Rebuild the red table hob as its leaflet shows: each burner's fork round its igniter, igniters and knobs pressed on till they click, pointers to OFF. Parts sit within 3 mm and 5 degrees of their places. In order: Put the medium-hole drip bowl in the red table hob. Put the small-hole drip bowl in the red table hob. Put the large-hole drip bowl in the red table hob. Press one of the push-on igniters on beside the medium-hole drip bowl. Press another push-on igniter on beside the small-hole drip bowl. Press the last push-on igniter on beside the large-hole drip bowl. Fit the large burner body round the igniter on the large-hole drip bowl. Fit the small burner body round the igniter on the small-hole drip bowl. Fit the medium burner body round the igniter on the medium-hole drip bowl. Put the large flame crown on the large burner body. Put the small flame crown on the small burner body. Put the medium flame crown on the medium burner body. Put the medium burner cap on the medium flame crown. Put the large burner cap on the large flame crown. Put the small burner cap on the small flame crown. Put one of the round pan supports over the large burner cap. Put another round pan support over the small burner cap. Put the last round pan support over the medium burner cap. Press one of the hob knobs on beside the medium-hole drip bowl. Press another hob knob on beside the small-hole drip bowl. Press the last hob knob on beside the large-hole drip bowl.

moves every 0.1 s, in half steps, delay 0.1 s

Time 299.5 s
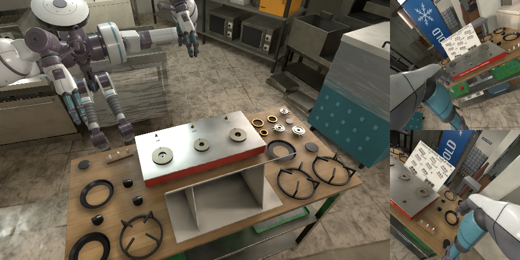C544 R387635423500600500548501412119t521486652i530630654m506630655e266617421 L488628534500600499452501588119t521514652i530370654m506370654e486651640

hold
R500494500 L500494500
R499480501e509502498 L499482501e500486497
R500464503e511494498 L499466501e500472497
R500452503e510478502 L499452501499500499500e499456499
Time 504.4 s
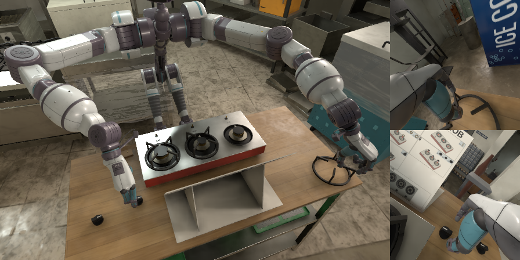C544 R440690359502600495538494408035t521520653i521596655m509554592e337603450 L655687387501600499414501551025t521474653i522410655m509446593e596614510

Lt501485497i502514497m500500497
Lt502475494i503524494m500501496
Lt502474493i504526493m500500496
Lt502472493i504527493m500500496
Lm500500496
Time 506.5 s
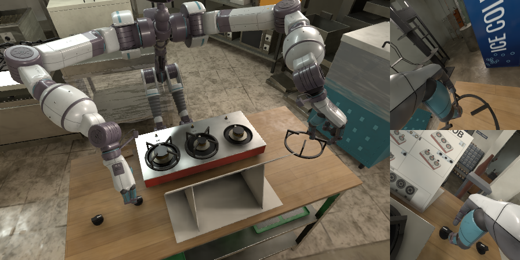C544 R440690359502600495538494408007t522538652i524576654m509554592e337603450 L615657403502600498412503548024t521472653i522412654m509444578e606589531

Rm500500501 L391480541e499474514
Rt499496501 L389484542504498504500e497476508
L389490542e494478503
R501500501 L391492544503498503500e492480497
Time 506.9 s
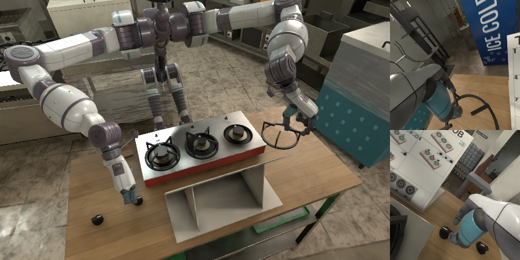C544 R440690359502600495538494408011t521536653i523580654m509554593e337603450 L592654411501600498412502547024t521472653i522412654m509444578e606584534

R508510503 L391500544503496503500e489486488
R515518505 L391506541e488488484
R513524505 L394518538503498503500e485490478
R506526503 L401530537e484494474
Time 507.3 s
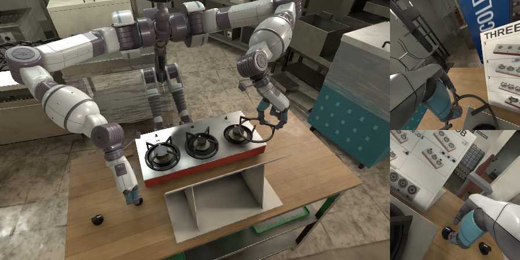C544 R442693360502600495538494408011t521536653i523580654m509554593e338604449 L569656420500600498411501545024t521472653i522412654m509444578e604581531

R501522501 L428538528503498503500
R500514500 L455538517
R500506500 L481526506
L494510503501500501500
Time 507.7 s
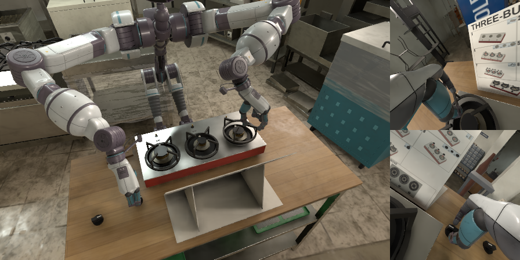C544 R442696360502600495538494408011t521536653i523580654m509554593e339606448 L558663424500600498410501545024t521473653i522412654m509444578e602583527

hold
hold
hold
L500498500501500501500
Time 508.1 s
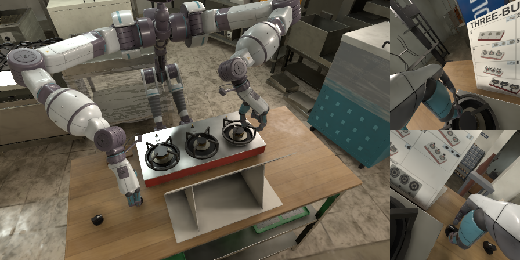C544 R442696360502600495538494408011t521536653i523580654m509554593e339606448 L558663424500600498410501545024t521473653i522412654m509444578e602583527

L501502499501498504500
L501506499503498506500
L501510501503498506500
L500514500
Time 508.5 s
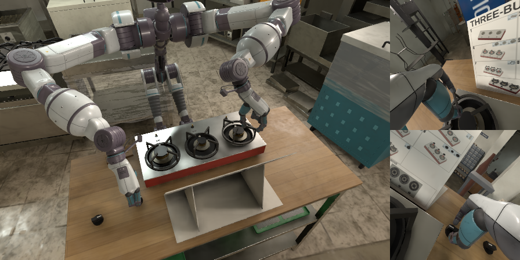C544 R442696360502600495538494408011t521536653i523580654m509554593e339606448 L559665424497600499410498543024t521472653i522412654m509444578e602584527

L500516500
L500516500
L500514500
L500514500e499504496
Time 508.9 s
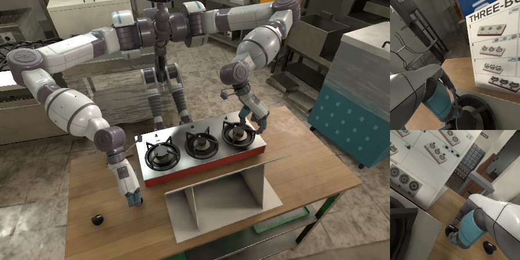C544 R442696360502600495538494408011t521536653i523580654m509554593e339606448 L559668424497600500410497543024t521472653i522412654m509444578e603586526

L499512501e499500499
hold
hold
L500500500
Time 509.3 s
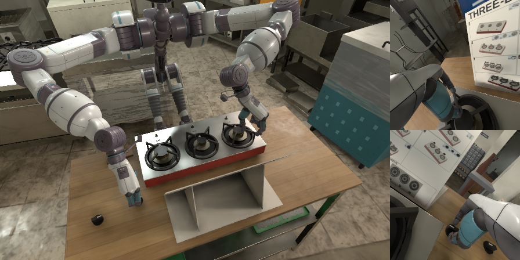C544 R442696360502600495538494408011t521536653i523580654m509554593e339606448 L559670424497600499410497543024t521472653i522412654m509444578e602586526

hold
Rt500503500i500498500 L500502500t502486497i502513497
Rt500505500i500497500 Lt500499500i500500501
Ri500497500 Lt500501500i500499500
Rt500504500i500497500
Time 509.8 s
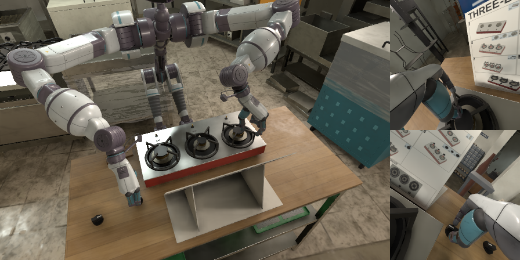C544 R442696360502600495538494408005t521540653i524578655m509554593e339606448 L558670424497600499410497543027t521474653i522410655m509444578e602586526

Rt500504500i500497500 Lt500501500i500500499
Rt500504500i500496500
Rt500504500 Lt500505500i499496500m500500501
Rt500501500i500499500 Lt500507500i499493500m500501506
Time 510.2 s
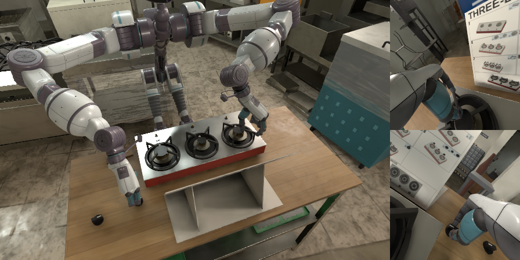C544 R442696360502600495538494408000t522544653i524575655m509554593e339606448 L559670424496600500410497543029t521476653i522409654m509444579e602586526

Rt500502499i500498499m500500499 Lt500507500m500500507
Rt500506498i501494498m500500496 Lt501505500i500498500m500500507
Rt501509497i502492497 Lm500500507
Ri501493498m500500496 Lm500501506
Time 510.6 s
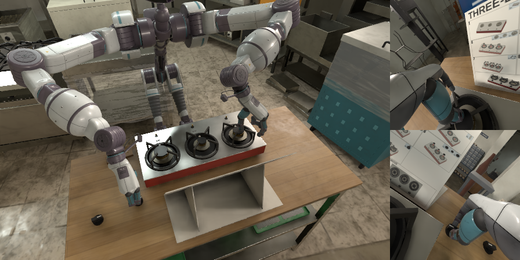C544 R442696360502600495538494408000t521545653i524574654m509554590e339606448 L559670424496600500410497543038t521482653i521404654m509445588e602586526

Ri501493498m500500496 Lm500501505
Rm500500496 Lt500499500
Rt501507498m500500496
Rm500500496 Lt500498500
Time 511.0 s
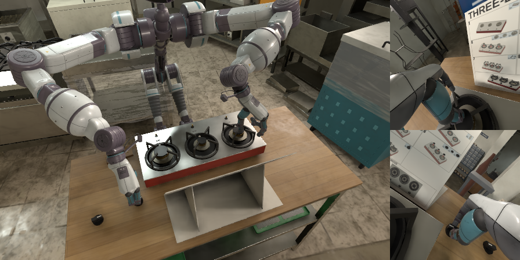C544 R442696360502600495538494408000t521545653i524574654m509554585e339606448 L559670424496600500410497543037t522482653i521404654m509446593e602586526

hold
R500490500m500500496 L500490500t500504500i500495500
R501470501 L500472500t500509500i500492500
R505444506 L507454505t500511500i500489500
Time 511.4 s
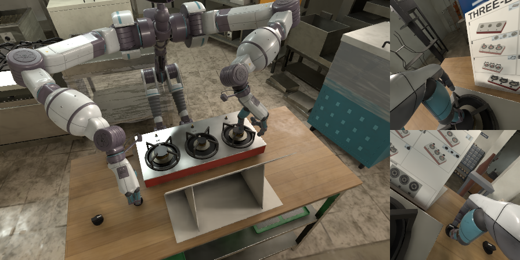C544 R442694360502600495538494408000t521545653i524574654m509554580e338605449 L559668424496600500410497543043t522486653i521399654m509446593e602585527

R511420515m500501498e495464507 L521444514500504500500t500510500i500489500e511478533
R524408526500508500500e501456507 L541446527500508500500t500510500i500489500e523482555
R541406541501518501500 L565452541499514499500t500510500i500490500e536492581
R552418556501526501500 L583466551500518500500e544508598
